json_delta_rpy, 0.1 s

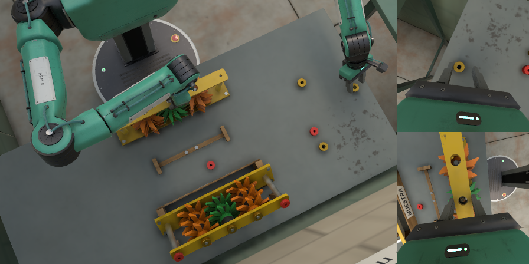R 401 3 173, 1 -25 -97, -100 -1 -1, 42. L 605 633 56, 48 13 -87, 25 -97 -1, 47. Base. Camera 712 -60 1367, -14 8 -99, 43 90 1

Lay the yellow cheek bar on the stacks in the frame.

{"right": {"position": {"x": 0.0, "y": 0.2, "z": -1.3}, "grip": 0.29}}
